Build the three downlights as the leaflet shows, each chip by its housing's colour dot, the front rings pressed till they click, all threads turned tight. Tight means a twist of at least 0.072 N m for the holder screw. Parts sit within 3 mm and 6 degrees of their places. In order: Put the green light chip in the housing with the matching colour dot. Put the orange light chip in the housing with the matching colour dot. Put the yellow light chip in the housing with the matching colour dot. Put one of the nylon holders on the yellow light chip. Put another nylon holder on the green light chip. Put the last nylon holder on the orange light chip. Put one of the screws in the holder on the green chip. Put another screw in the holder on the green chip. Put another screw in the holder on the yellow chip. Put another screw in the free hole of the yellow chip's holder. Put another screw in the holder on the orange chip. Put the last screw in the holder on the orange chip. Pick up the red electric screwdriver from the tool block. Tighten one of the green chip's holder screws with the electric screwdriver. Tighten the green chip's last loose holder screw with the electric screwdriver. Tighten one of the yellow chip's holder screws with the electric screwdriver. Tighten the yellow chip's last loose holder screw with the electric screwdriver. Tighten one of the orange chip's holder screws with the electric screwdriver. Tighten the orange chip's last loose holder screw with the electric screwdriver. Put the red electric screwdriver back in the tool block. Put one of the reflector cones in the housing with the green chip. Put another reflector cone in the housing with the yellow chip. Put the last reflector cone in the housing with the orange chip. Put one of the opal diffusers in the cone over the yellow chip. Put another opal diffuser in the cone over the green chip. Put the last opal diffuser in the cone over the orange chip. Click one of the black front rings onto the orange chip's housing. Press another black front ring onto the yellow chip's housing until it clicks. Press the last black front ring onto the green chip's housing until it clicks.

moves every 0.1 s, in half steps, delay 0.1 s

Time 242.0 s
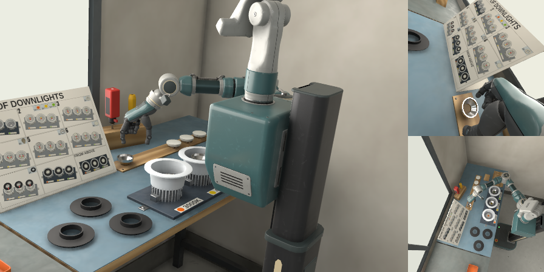C519 R454646630501600500401501485042t515507625i514586625m506543574r490540566l479539560e559594642

R484556507
hold
R501506498
hold
hold
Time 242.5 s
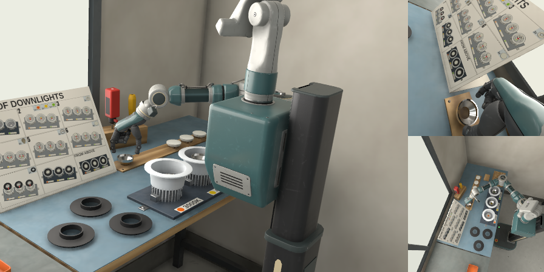C519 R448655633501600500400501490042t515507625i514586625m506543574r490540566l479539560e553599641

R500514496
R500528496
R502530497
R501522498
hold
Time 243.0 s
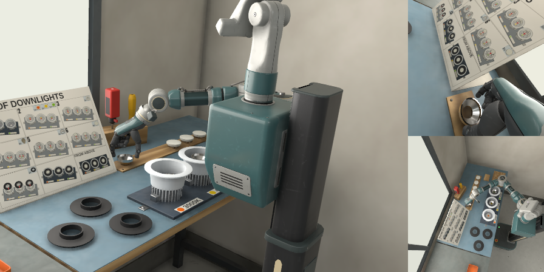C519 R448660632501600500400501490042t515507625i514586625m506543574r490540566l479539560e553601641

hold
hold
Rt500504500i500495500
hold
hold
Rt500503500i500495500
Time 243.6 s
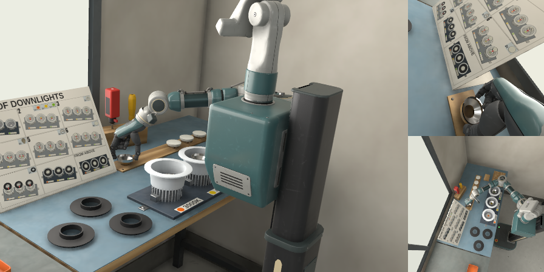C519 R448661633500600500400500490036t515511625i514580625m506543574r490540566l479539560e553601641

Rt500503500i500495500
Rt500498500i500499500
Rt500503500i501496500
Rt501509499i502492499m500500497r500500497l500500498
R500500496t501514499i502488499
Rm500500497r500500497l501500497
Rt501514498i501486498m500500497r500500497l501501497
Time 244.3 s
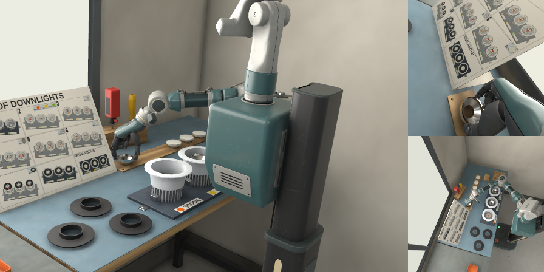C519 R448661632500600500400500490034t515512625i516578626m506543571r490540563l479539558e553601641

Rm500500497r500500497
Rm500500497r500500497l500500498
Rm500500497r500500497l500500498
hold
R501496498t501514499m500500497r500501497l500501498
R501478498
R503456495
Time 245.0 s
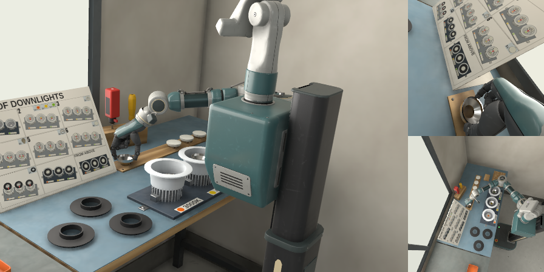C519 R448661632501600500400501490033t515512624i515578625m506543566r491540558l479540553e553601641

R513432478501492503500m500501498r499501499l500501499
R529422457500482500500e523470505
R548432433500472500500e535472505
R560448417500464500500m500501499r500501499l500501499e542476504
R568462408501458498500
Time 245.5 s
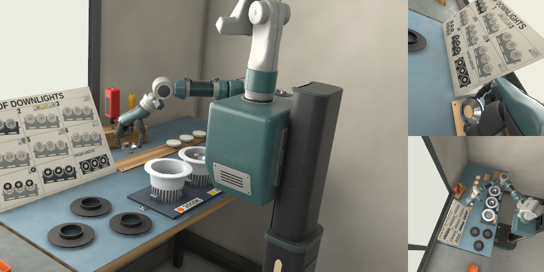C519 R454645623500600500403500477034t515512624i515578625m506544563r490542557l478541552e560594642

R567460405501458498500
R567462405501458498500
R567462405498458499500
R567462405498456499500
R567462405498456499500e512486500
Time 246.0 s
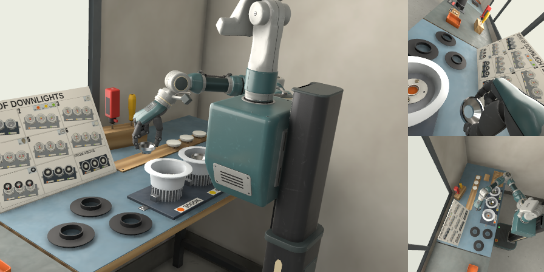C519 R470636603500600501415501447034t515512624i515578625m506545562r490542556l478542551e566593642

R567470405501458498500
R565482408499460497500
R553512424499468497500
R538542446498476499500
R520560470
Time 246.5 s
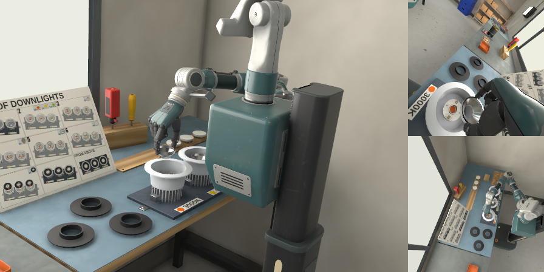C519 R485631581500600502438501421034t515512624i515578625m506545562r490542556l478542551e567591642

R508558486500494500500
R501538494
R500516496
hold
hold
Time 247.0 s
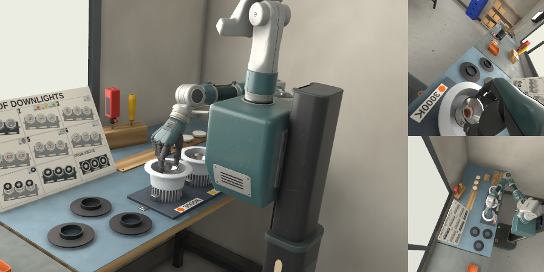C519 R488642577500600502443501418034t515512624i515578625m506545562r490542556l478542551e567596642

R500506500499500502500t502514499r500501500
R499512502
R499514502497500501500
R499510497t501511499i500490499
Rt500504500i500497500
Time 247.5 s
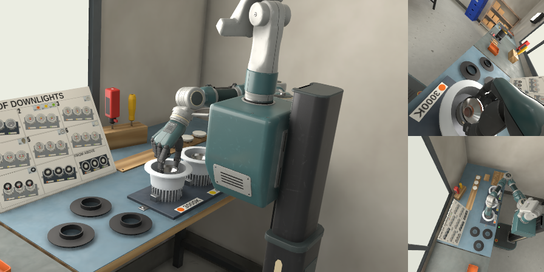C519 R488645578499600500443500418034t516512625i515578625m506545562r490543556l478542551e568597642

R500502496t499499500i500501500
Rt500498500i501501500
Rt500498500i501501500
Rt500498500i500502500
Rt500497500i500503500
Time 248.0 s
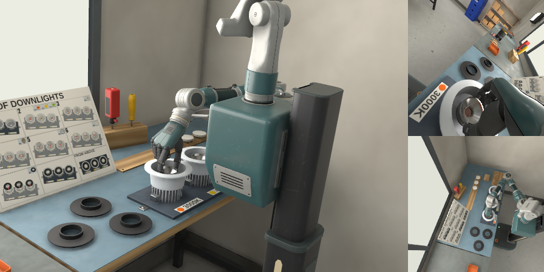C519 R488645577499600500443500418038t516510625i516580626m506545562r490543556l478542551e568597642

Rt500498500i500504500m500500501r500499501l500500501
Rt499500500m500499505r500500503l500500503
Rm500499506r500498505l501498505
Rm500500506r500499503l501497504
Rm500500506r500497504l501498504
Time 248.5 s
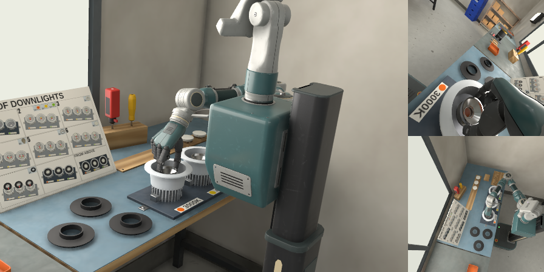C519 R488645577500600500443500418041t515509625i516584626m506544567r490542560l478541555e568597642

Rm500500505r500498504l500499504
Rm500499504
R501482498e506486501
R501454498r500500502
R500434512502502501500t500499500i499502500m500500501
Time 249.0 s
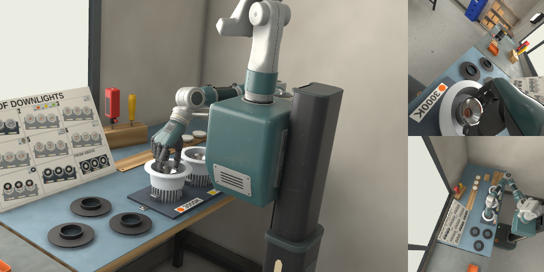C519 R488643578499600500443500418040t515509625i516584626m506543574r490539564l478539559e568597642

R501432538500506500500r500501501
R499454572500512500500
R499490598500514500500t500499500
R499518609501516498500
R499528614501516498500
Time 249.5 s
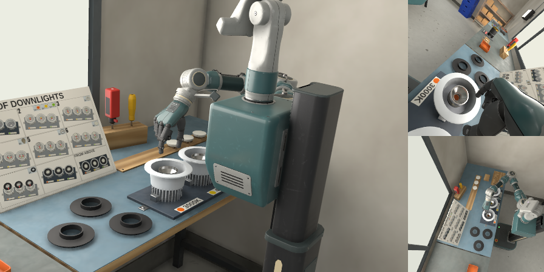C519 R488634596499600500436500423042t515508625i515586626m506544574r490540566l478539559e578593641

R497528613500516500500
R499526614500516500500e532500494
R499526614503516499500
R499526614503518499500
R497528613500516500500
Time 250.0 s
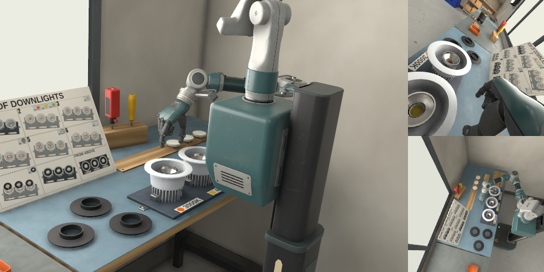C519 R487641626500600500426500433042t515508625i515586626m506544574r490540566l478539559e584594640

R499526614500516500500
R499526614502516501500
R500526612503518499500
R498526611503518499500e474506505
R497526613503516499500e464506506
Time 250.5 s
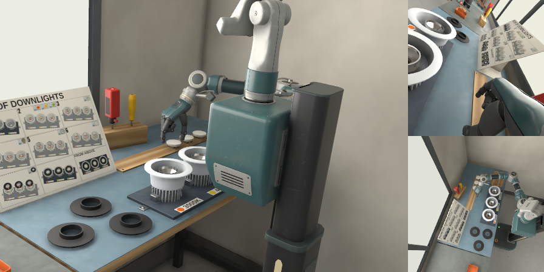C519 R487647652500600500417500444042t515508625i515586626m506544574r490540566l478539559e582596640

R497524613502516501500e454510507
R499526614500516500500e443516505
R500526600502514501500e440512506
R500528577503512499500
R500522547
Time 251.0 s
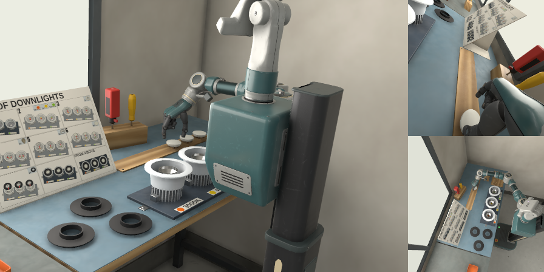C519 R487654680500600499411499455042t515508625i515586626m506544574r490540566l478539559e570599642

hold
hold
R500498496
hold
R499502497
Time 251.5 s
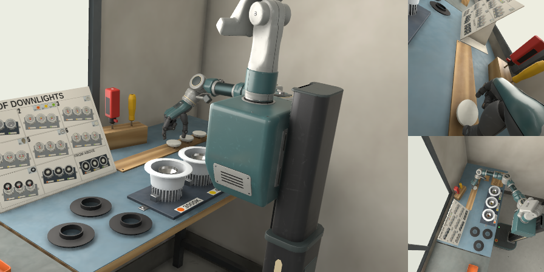C519 R487657685500600500410500457042t515508625i515586626m506544574r490540566l478539559e566600642

R501514498500502500500
R502524497
R502528497
R500520496
R499510497
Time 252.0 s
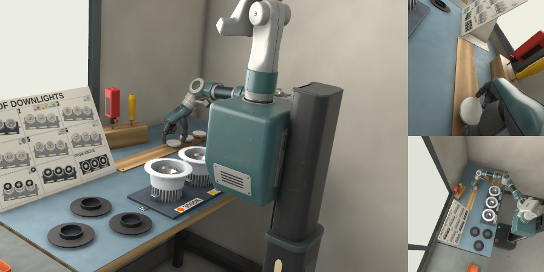C519 R487661685500600500409500458042t515508625i515586626m506544574r490540566l478539559e565601642

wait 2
R502498497t500501500i500499500
Rt500503500i500496500
hold
Rt500503500i500496500
Rt500503500i500496500
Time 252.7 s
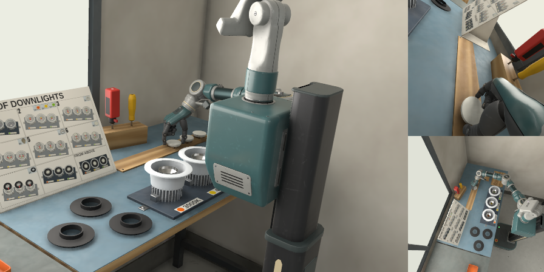C519 R487662685500600500410500457039t515510625i515583626m506544574r490540566l478539559e565602642

Rt500503500i500496500
Rt500498500i501500500
Rt501504500i501495500m500500499
Rt501510499i501490499m500500497r500500497l501500498
Rt501515498i501485498
Rm500500497l501501497
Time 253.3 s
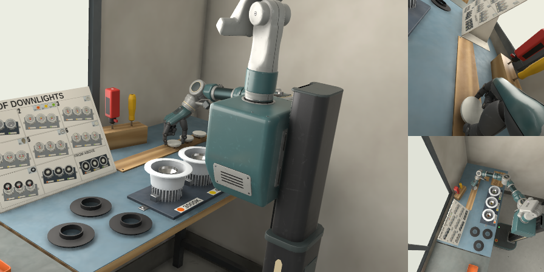C519 R487662685500600500410500457035t515512625i515580626m506544573r490540564l479539558e565602642

Rt500516498i501484497m500500497r500500497l501500497
Ri501484498m500500497
Rm500500497r500500497l500500498
Ri502485498m500500497r500500497l500500498
hold
R500490496m500500497r500501497l500501498
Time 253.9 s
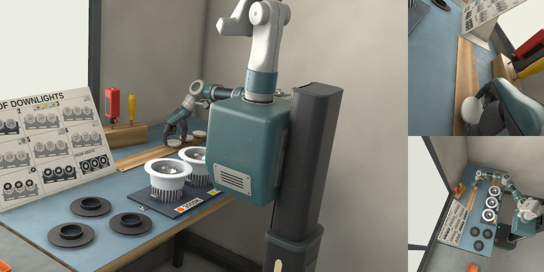C519 R487662685500600500410500457034t515512624i515579626m506544567r491540559l479540554e565602642

R500472496
R506458478m500500497l500501498
R518452448500496500500m500501498r499501499l500501499
R528454419500494500500
R533456403500494500500
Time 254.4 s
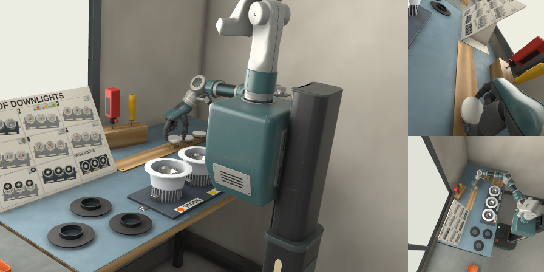C519 R488656680500600500410500457034t514512624i515579626m507544564r490541557l479541552e571600642

R533460399500494500500t502515499r500502499l500501499
R532460398500492500500e570478484
R531462399498492499500e561478483
R532462398498492499500
R533462399498494499500
